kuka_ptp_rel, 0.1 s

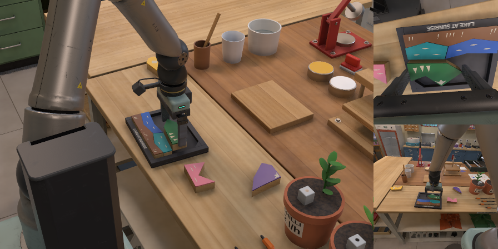R joints 41 31 -19 119 19 32 22, 280 -368 50, 0 0 -100, 100 -9 0, 104. Torso joints 541. Base. Camera -683 117 889, 70 -38 -61, -48 -88 0

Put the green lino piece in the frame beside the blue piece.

PTP_REL {A1 0.12, A2 0.19, A3 0.21, A4 0.34, A5 0.22, A6 -0.56, A7 -0.18}
GRIP(93.9)
